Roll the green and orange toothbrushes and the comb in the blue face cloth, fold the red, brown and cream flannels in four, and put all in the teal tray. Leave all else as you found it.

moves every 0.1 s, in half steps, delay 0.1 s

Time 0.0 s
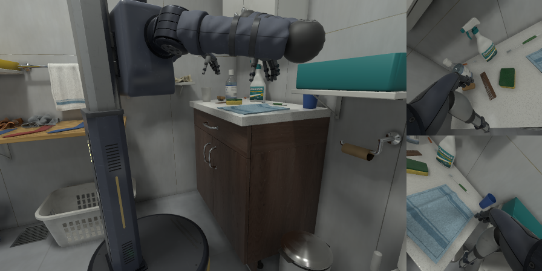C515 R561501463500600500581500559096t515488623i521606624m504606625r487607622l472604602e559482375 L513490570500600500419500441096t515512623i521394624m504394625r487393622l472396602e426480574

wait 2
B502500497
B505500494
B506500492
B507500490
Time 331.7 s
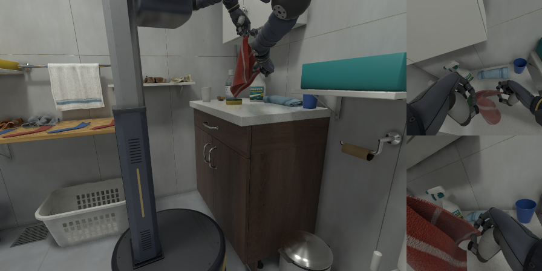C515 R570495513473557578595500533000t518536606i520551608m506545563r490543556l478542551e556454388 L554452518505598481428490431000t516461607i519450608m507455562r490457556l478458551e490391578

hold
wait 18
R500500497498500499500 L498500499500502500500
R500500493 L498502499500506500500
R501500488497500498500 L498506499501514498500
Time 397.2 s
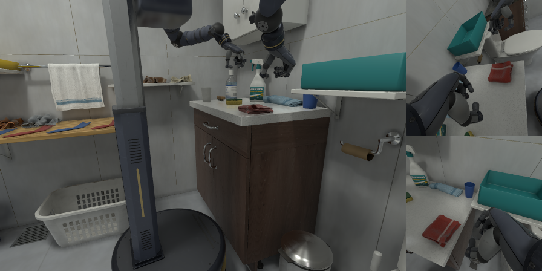C515 R562502434484587547595500533016t517525607i517568608m507544574r490540566l478539559e539417337 L540489514500600500411500546016t517475606i517431607m506456574r490460566l479461559e460438582

L491496567500466500500
L493498569500466500500
L494498567500464500500
L494496567500464500500
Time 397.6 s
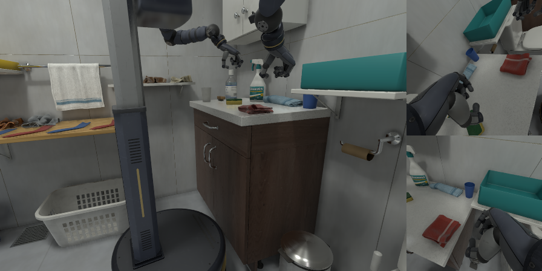C515 R562502434484587547595500533016t517525607i517568608m507544574r490540566l478539559e539417337 L538488531500600500402500518017t517476606i517430607m506456574r490460566l478461559e450434584

L491496567502466501500
L491496567502466501500
L489496566500464500500
L485496566500464500500
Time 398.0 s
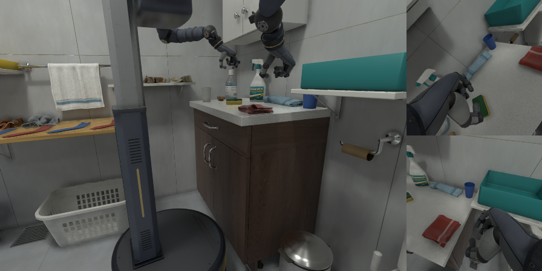C515 R562502434484587547595500533016t517525607i517568608m507544574r490540566l478539559e539417337 L537487544500600500400500494017t517476606i517430607m506456574r490460566l478461559e443431586

L479494564500466500500e468472507
L473494562502466501500e468468507
L468492558502464501500
L464492558500464500500
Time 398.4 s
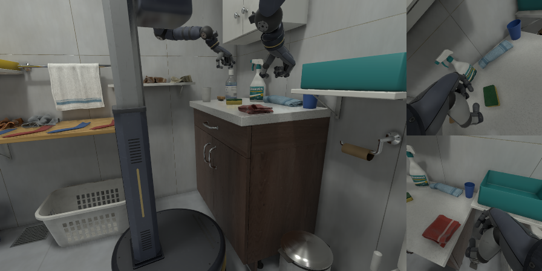C515 R562502434484587547595500533016t517525607i517568608m507544574r490540566l478539559e539416337 L531486558500600500405500468017t517476606i517430607m506456574r490460566l478461559e436424587

L462490556500466500500
L461490558502466501500
L462492556502464501500
L464492558500464500500
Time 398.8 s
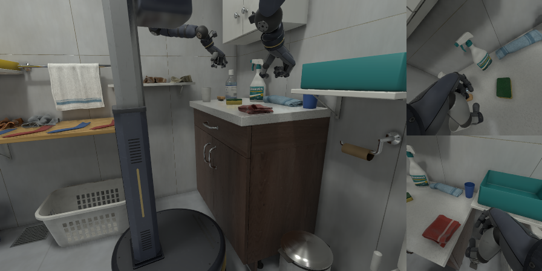C515 R562502434484587547595500533016t517525607i517568608m507544574r490540566l478539559e539416337 L523484570500600500417500444017t517476606i517430607m506456574r490460566l478461559e429417587

L462490556500466500500
L461490558502466501500
L461490558502464501500
L462492556500464500500
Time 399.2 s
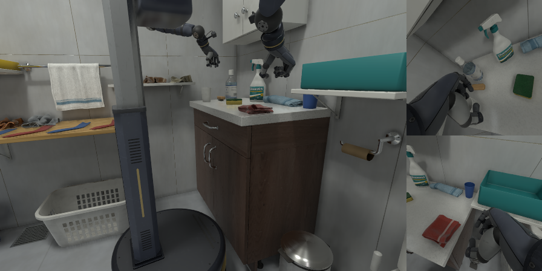C515 R562502434484587547595500533016t517525607i517568608m507544574r490540566l478539559e539416337 L513482585500600500438500421017t517476606i517430607m506456574r490460566l478461559e423410586

L462492556500466500500
L460490552500466500500
L458490548502464501500
L455492542502464501500
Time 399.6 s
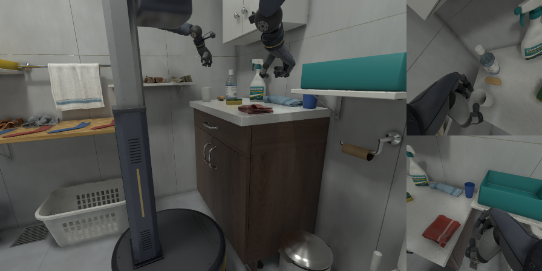C515 R562502434484587547595500533016t517525607i517568608m507544574r490540566l478539559e539416337 L506480595500600500458500409017t517476606i517430607m506456574r490460566l478461559e419404585

L454492533502466501500
L450492528502466501500
L449492523500464500500
L449492523502464501500
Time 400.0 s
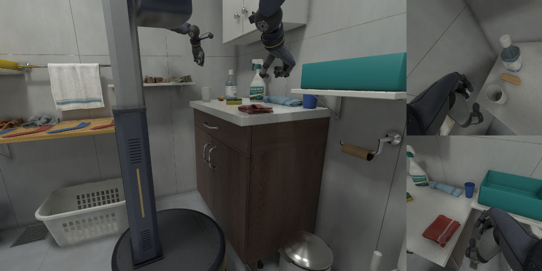C515 R562502434484587547595500533016t517525607i517568608m507544574r490540566l478539559e539416337 L494478603500600501488501401017t517476606i517430607m506456574r490460566l478461559e416399584

L448492521502466501500
L448492521502466501500
L448492521502464501500
L449492523502464501500
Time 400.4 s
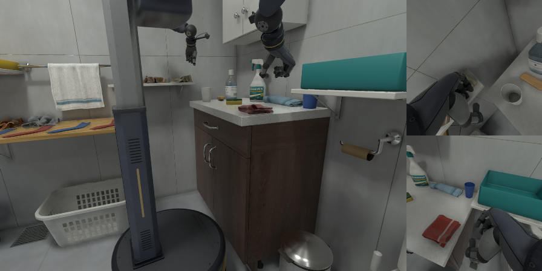C515 R562502434484587547595500533016t517525607i517568608m507544574r490540566l478539559e539416337 L483477607499600502511502401017t517476606i517430607m506456574r490460566l478461559e413394582

L448492524502466501500e484488491
L449494523500466500500
L448492521500464500500
L448492521502466501500
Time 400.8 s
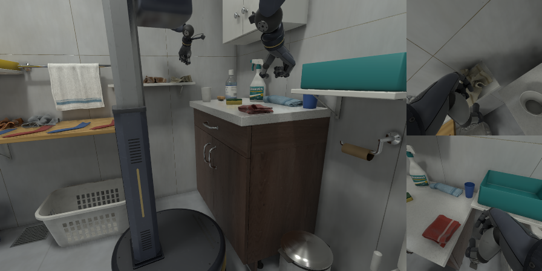C515 R562502434484587547595500533016t517525607i517568608m507544574r490540566l478539559e539416337 L472475612499600502538502407017t517476606i517430607m506456574r490460566l478461559e410391580

L453492521502470501500
L461494516502472501500
L473496513502480501500
L485498507500490500500
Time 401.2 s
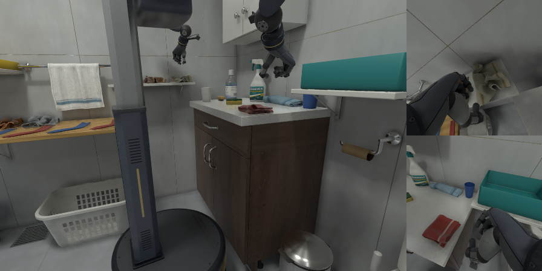C515 R562502434484587547595500533016t517525607i517568608m507544574r490540566l478539559e539416337 L462474616498600503558504419017t517476606i517430607m506456574r490460566l478461559e408388579

L493498503500496500500
hold
L500500500
hold
L500500500500498500500
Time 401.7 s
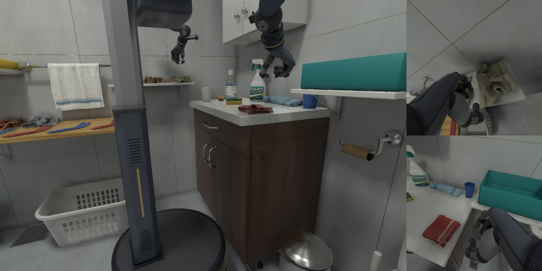C515 R562502434484587547595500533016t517525607i517568608m507544574r490540566l478539559e539416337 L461473617498600503560504420017t517476606i517430607m506456574r490460566l478461559e408388579

L496502499500496500500
L491506499500492500500
L481510496500486503500
L475514494500480503500
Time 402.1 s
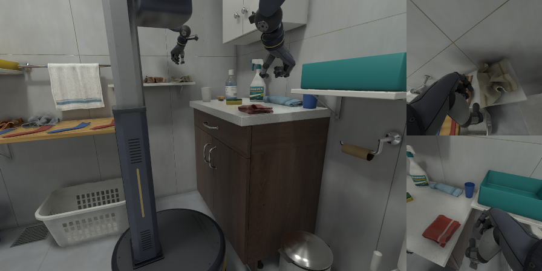C515 R562502434484587547595500533016t517525607i517568608m507544574r490540566l478539559e539416337 L459474617497600503564504423017t517476606i517430607m506456574r490460566l478461559e408388579

L469518492502474501500
L463520493503468502500
L462520495502468504500
L463520493500468503500
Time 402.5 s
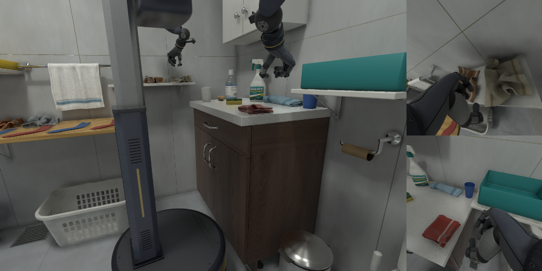C515 R562502434484587547595500533016t517525607i517568608m507544574r490540566l478539559e539416337 L452478615495600504578506438017t517476606i517430607m506456574r490460566l478461559e409390579

L463520493500468503500
L461520492502468504500
L461522492502468504500
L463520493500470503500
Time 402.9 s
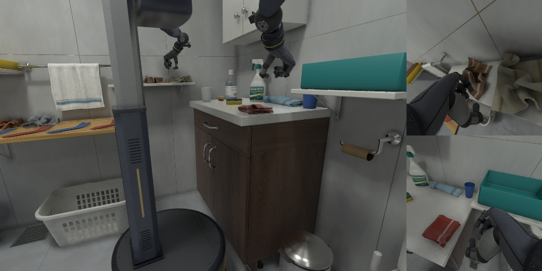C515 R562502434484587547595500533016t517525607i517568608m507544574r490540566l478539559e539416337 L443483613492600503591509459017t517476606i517430607m506456574r490460566l478461559e410391580

L466518495502472501500
L472516495502476501500
L479512495500482503500
L488506496499490502500
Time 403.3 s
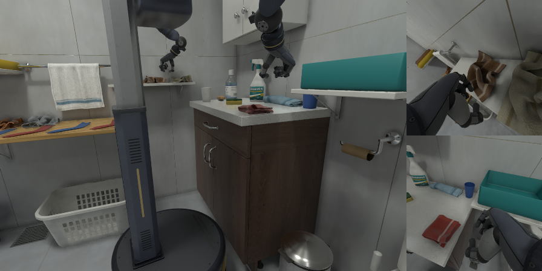C515 R562502434484587547595500533016t517525607i517568608m507544574r490540566l478539559e539416337 L436487612490599502597511479017t517476606i517430607m506456574r490460566l478461559e410392580

L494502501500496500500
hold
hold
hold
L498504499500498500500t500499500i500501500
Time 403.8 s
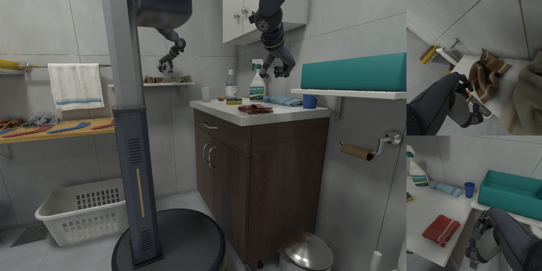C515 R562502434484587547595500533016t517525607i517568608m507544574r490540566l478539559e539416337 L435487612490599502598511481017t517476606i517430607m506456574r490460566l478461559e410392580

L497508500t500496499i501504499m500500498r500500498l500500499
L496518502500496500500t500499500i500502500m500501500r501500500l501500500
L495528504500494500500t500495499i500504499m500500498r500500498l501500499
L492534504500492500500t500500501i500501500m500500501r500500501l500500501
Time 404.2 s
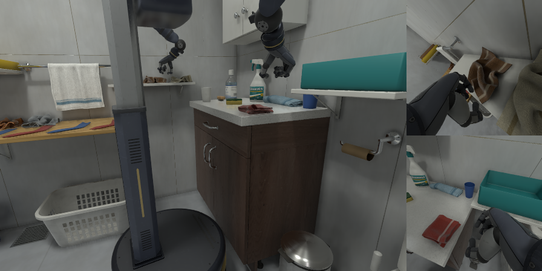C515 R562502434484587547595500533016t517525607i517568608m507544574r490540566l478539559e539416337 L434492612490599501598511485012t517472605i517434607m506457573r490460565l479461559e411394581

L492538504500492500500i500499501
L496536502l500500501
L500530500
L500520500
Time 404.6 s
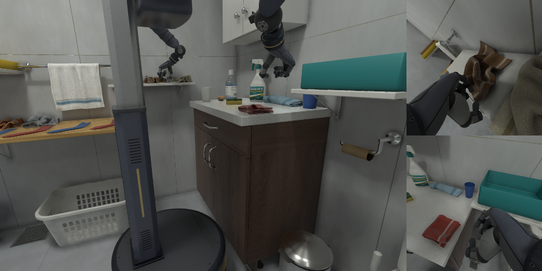C515 R562502434484587547595500533016t517525607i517568608m507544574r490540566l478539559e539416337 L434500613489599501599511488014t517473607i517433608m506456574r490460566l479461560e414398583

L498512499
hold
L500502500
hold
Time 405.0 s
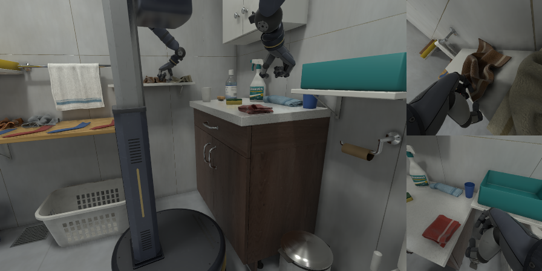C515 R562502434484587547595500533016t517525607i517568608m507544574r490540566l478539559e539416337 L433501613489599501599511488014t517473607i517433608m506456574r490460566l479461560e414399583

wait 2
L500502500
L500504500
L500506500
L500508500
L500508500
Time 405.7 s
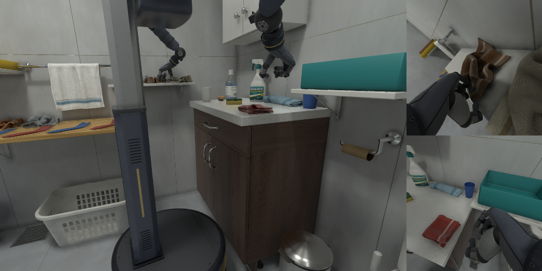C515 R562502434484587547595500533016t517525607i517568608m507544574r490540566l478539559e539416337 L433502613490599501599511488014t517473607i517433608m506456574r490460566l479461560e415400583

hold
L500502500
hold
hold
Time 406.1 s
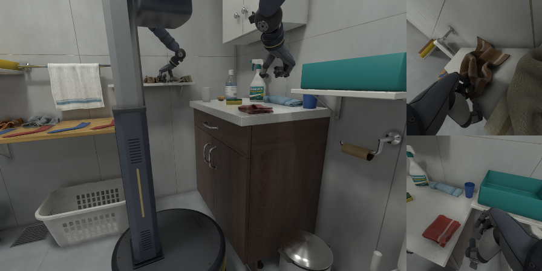C515 R562502434484587547595500533016t517525607i517568608m507544574r490540566l478539559e539416337 L433503613489599501599511488014t517473607i517433608m506456574r490460566l479461560e415401584

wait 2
L500502500
L500504500
L500506500
hold
L500504500
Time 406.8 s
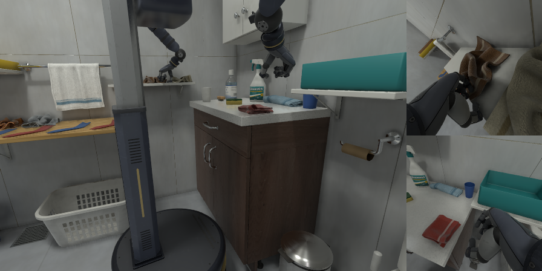C515 R562502434484587547595500533016t517525607i517568608m507544574r490540566l478539559e539416337 L433503613489599501599511488014t517473606i517432608m506456574r490460566l479461560e415401584

Lt500498499i500502499
L497504500t500495499i500505498m500500498r500500498l500500498
L494504501t501493498i501507497m500500497r500500497l501500497
L494502501t501492498i501508497m500500497r500500497
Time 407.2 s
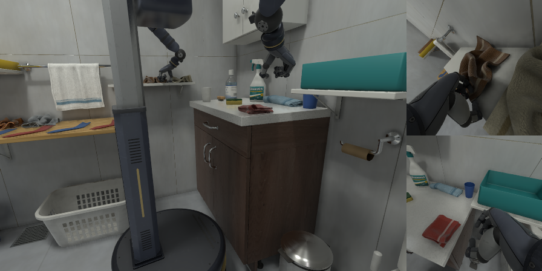C515 R562502434484587547595500533016t517525607i517568608m507544574r490540566l478539559e539416337 L433504613489599501599511488006t518468605i518438605m506457572r490460564l479461558e415401584

L494502501t501495499i501505499m500500497r500500497l501499497
L494500501t501495498i501505499m500500497r500500497
L494500501t500495499i500504500m500500497r500500497l500500498
L494502501t500495498i500505499m500500497r500500497l500500498
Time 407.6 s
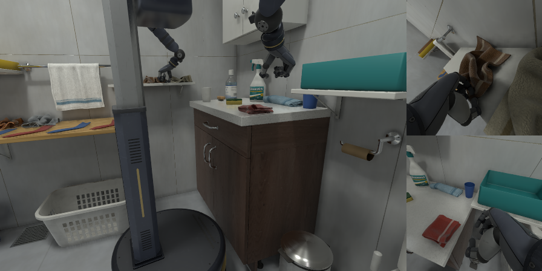C515 R562502434484587547595500533016t517525607i517568608m507544574r490540566l478539559e539416337 L432504613490599501599511488000t518463603i519443605m506457568r490460561l479460555e415401584

L494502501t500495499i501505499m500500497l500500498
Lt500495499m500500497r500499497l500499498
L496502499t500495499i501504499m500500497l500499498
Lt500495498i501505499m500499498
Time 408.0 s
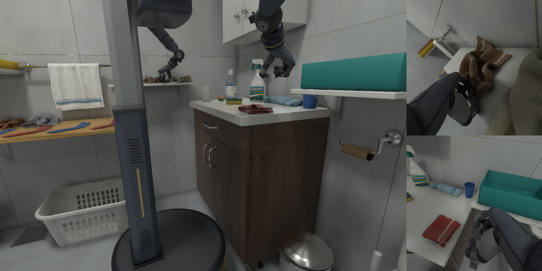C515 R562502434484587547595500533016t517525607i517568608m507544574r490540566l478539559e539416337 L431504613490599501599511488000t519460604i520445605m507457564r490459558l479459552e415400583

Lt500495498r500499499l500499499
Lt500494498i501506499m500499499l500499499
Li500506498r499499499
Lt500493497r499499499
Li500506497
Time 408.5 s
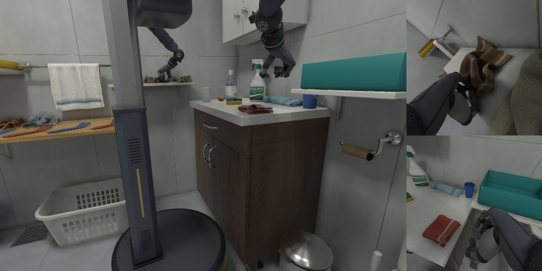C515 R562502434484587547595500533016t517525607i517568608m507544574r490540566l478539559e539416337 L431504613489599501599511488000t519460605i519446606m506455563r490458556l478458551e415400583

Lt500492496r500499499
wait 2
L499496502i501507497
L499490502500502497500
L499478502499504494500
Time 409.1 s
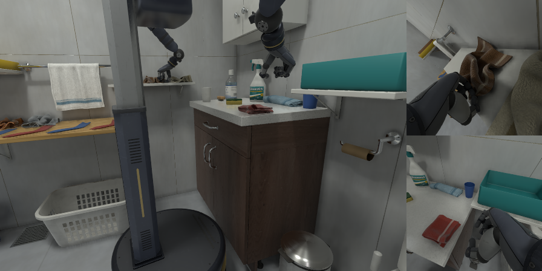C515 R562502434484587547595500533016t517525607i517568608m507544574r490540566l478539559e539416337 L431503613490599501599510487000t518460606i519446606m507455563r490457556l478458551e414399583

L498466503499504494500
L495456504497508493500t500491495
L495452504497512490500
L494450505497516488500i501507496
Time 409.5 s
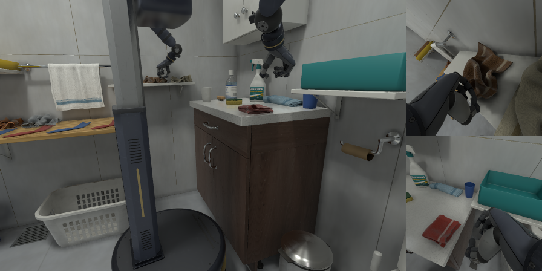C515 R562502434484587547595500533016t517525607i517568608m507544574r490540566l478539559e539416337 L430494614496600500598504481000t518459606i519446607m507455563r490457556l478458551e410390580

L493452507496520485500
L491454506496522485500
L491456506495522486500
L492456504495522486500i501508496
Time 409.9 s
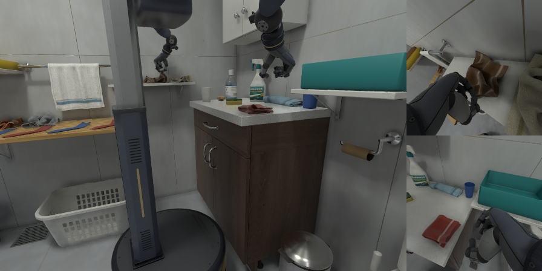C515 R562502434484587547595500533016t517525607i517568608m507544574r490540566l478539559e539416337 L428482615508600496593492464000t519459606i519446607m507455563r490457556l478458551e404378573

L492456504495522486500
L494458505493522485500
L494462505492524487500
L494462505493524490500
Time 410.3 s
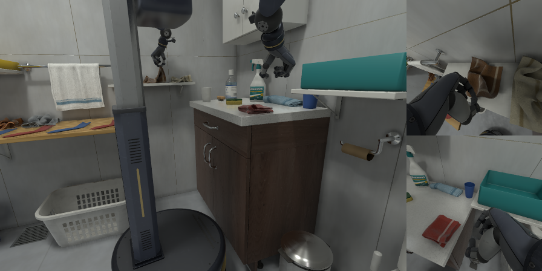C515 R562502434484587547595500533016t517525607i517568608m507544574r490540566l478539559e539416337 L428475616516598490585482450000t519459606i519447607m507455563r490457556l478458551e399369565

L494464505494524491500
L495464504494524491500
L496464502493524490500
L496464502494524491500
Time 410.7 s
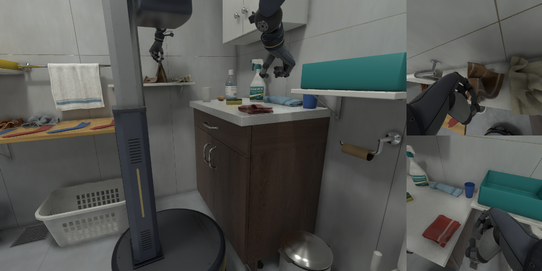C515 R562502434484587547595500533016t517525607i517568608m507544574r490540566l478539559e539416337 L427466617520596482573473437000t519459606i519447607m507455563r490457556l478458551e395365559

L497464500495524494500
L500464497495526494500
L502462494495526496500
L503462492498526499500
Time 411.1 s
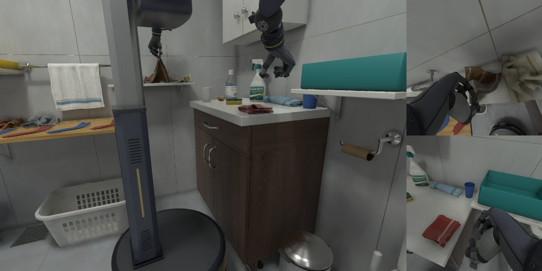C515 R561502434484587547595500533016t517525607i517568608m507544574r490540566l478539559e539416337 L426458616520595475558468425000t519459606i519447607m507455563r490457556l478458551e392362553

L504462491498528499500
L505462489498528499500
L505464489498526499500e481502474
L503468492498524499500
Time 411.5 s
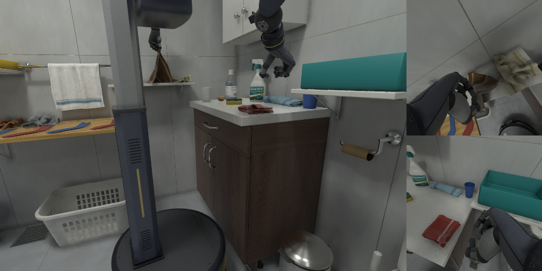C515 R562502434484587547595500533016t517525607i517568608m507544574r490540566l478539559e539416337 L427450613515594470541467415000t520459606i519447607m507455563r490457556l478458551e388361547

L502472494497520498500
L501480496498514499500i502508496
L502488497500508500500
L503494500500504500500
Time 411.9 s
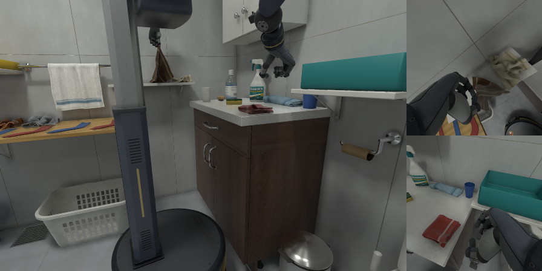C515 R562502434484587547595500533016t517525607i517568608m507544574r490540566l478539559e539416337 L428445612512594468531466411000t519459606i522448607m507455563r490457556l478458551e386362544

hold
L500500500t501492496i499506497
hold
hold
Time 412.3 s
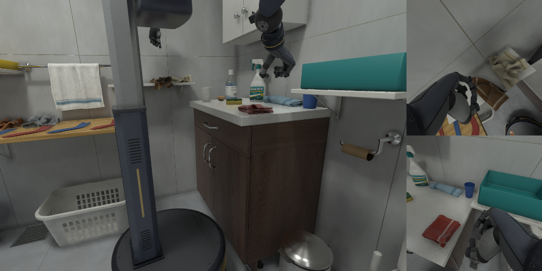C515 R562502434484587547595500533016t517525607i517568608m507544574r490540566l478539559e539416337 L428445612512594468530466411000t518457606i523449607m507455563r490457556l478458551e386362544

Lt501492495
Lt501491495
hold
Lt501492496m500499499
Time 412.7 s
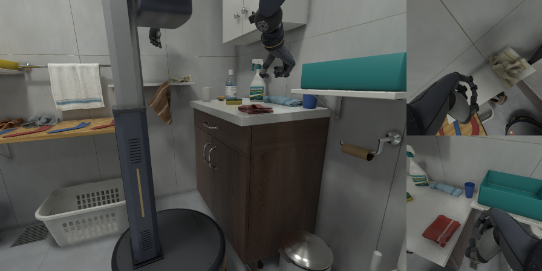C515 R562502434484587547595500533016t517525607i517568608m507544574r490540566l478539559e539416337 L428445612512594468531466411000t517457606i523449607m507455563r490457556l478458551e386362544

Lt501498498i497501499m500499498r500499498l500499498
Lt501500499i497500500m500500501r500499500l501500500
Lt501500499i498500500m500501503r500501502l501501502
Lm500501505r500501504l501502504
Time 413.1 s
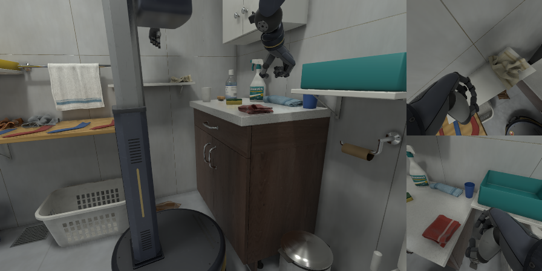C515 R562502434484587547595500533016t517525607i517568608m507544574r490540566l478539559e539416337 L428445612512594468531466411000t517459606i520448608m506455564r490458557l479458552e386362544

Lm500501504r500501504
Ll500501502
hold
Lm500500501r500501501
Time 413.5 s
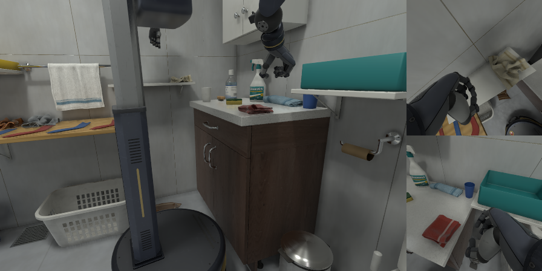C515 R562502434484587547595500533016t517525607i517568608m507544574r490540566l478539559e539416337 L428445612512594468531466411000t517459606i520448608m506456567r490458560l478460554e386362544

hold
hold
hold
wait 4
L503506492500502500500i500500499l501500501
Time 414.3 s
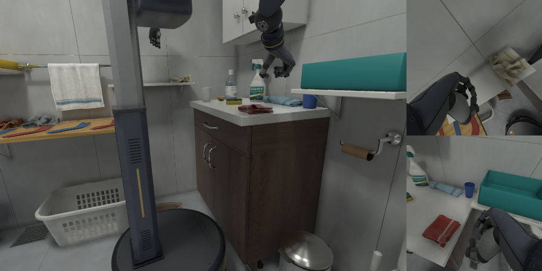C515 R562502434484587547595500533016t517525607i517568608m507544574r490540566l478539559e539416337 L428445612512594468531466411000t517459606i520448608m506456568r490459560l478460554e386362544

L509514484502504501500t500505500i499496500m500500502r500500501
L515526472502506501500t499513500i498486501m500500504r500501503l501501503
L522536459504508501500t499521501i498479501m500500506r500502503l500502503
L529546449506510502500t499518501i497482500r500501503
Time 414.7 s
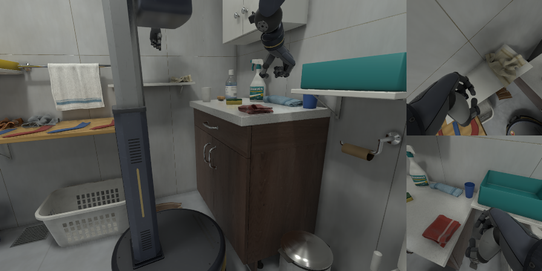C515 R562502434484587547595500533016t517525607i517568608m507544574r490540566l478539559e539416337 L431451607510595469527468409010t516471606i519435608m506456572r490460563l479461557e386361543

L533552445506512502500r500500502l500500502
L534554443506512502500t500504500
L534556443506512502500r500500502
L531560446504512501500r500500501l500500501e497526525
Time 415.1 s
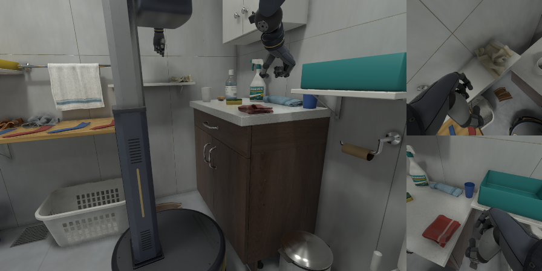C515 R562502434484587547595500533016t517525607i517568608m507544574r490540566l478539559e539416337 L439464593505596473518473405026t516481607i517425608m506456574r490460566l479461559e387361546

L529564452504512501500t501500500i500501500e495540534
L528568458507512500500
L524572463507510500500
L525576466507510500500
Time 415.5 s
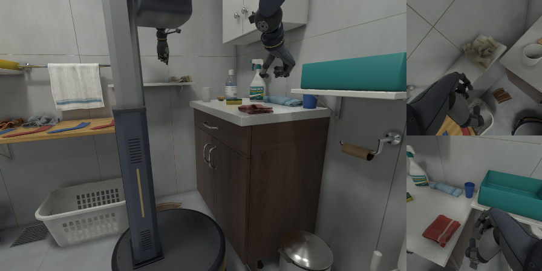C515 R561502434484587547595500533016t517525607i517568608m507544574r490540566l478539559e539416337 L445480584503597477510477403025t517481607i517425608m506456574r490460566l479461559e387371554

L525578469507510500500
L525576469507510500500
L522576469507510500500
L521578471507508500500
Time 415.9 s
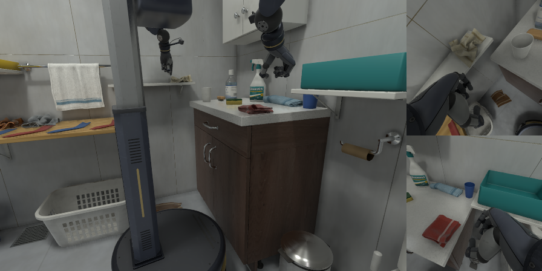C515 R562502434484587547595500533016t517525607i517568608m507544574r490540566l478539559e539416337 L449495578501598482503482402025t517481607i517425608m506456574r490460566l479461559e393386567

L520578472509508501500
L512580477509506501500
L504582481507504500500
L498582486507500500500
